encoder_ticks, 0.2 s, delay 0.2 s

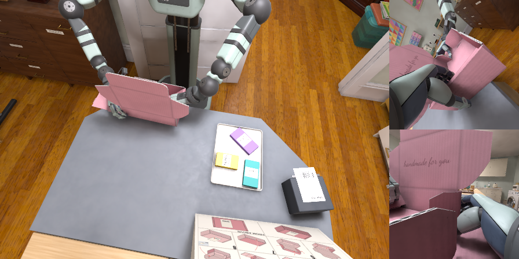R joints 75 41 57 86 -36 9 -47, 607 -91 15, 32 80 -50, 90 -9 42, 48, tips 24 13 104, 17 74 105, 3 74 105, -10 69 102. L joints 107 28 41 77 2 -37 -103, 576 105 37, 13 -13 -98, -5 99 -13, 54, tips 13 -3 106, 18 -67 105, 4 -74 105, -10 -76 102. Torso joints 743. Base. Camera 1041 231 765, -47 -4 -88, -17 98 5
2903,2518,2697,3025,1639,2155,1510,48,24,13,104,17,74,105,3,74,105,-10,69,102,3267,2372,2511,2921,2071,1629,881,54,13,-3,106,18,-67,105,4,-74,105,-10,-76,102,743,0,0,2048

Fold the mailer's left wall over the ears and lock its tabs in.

2897,2513,2694,3015,1640,2152,1505,60,13,3,105,18,74,105,3,74,105,-10,69,102,3287,2323,2474,2907,2095,1661,854,50,13,-5,106,17,-62,105,4,-72,105,-10,-74,102,742,0,0,2048
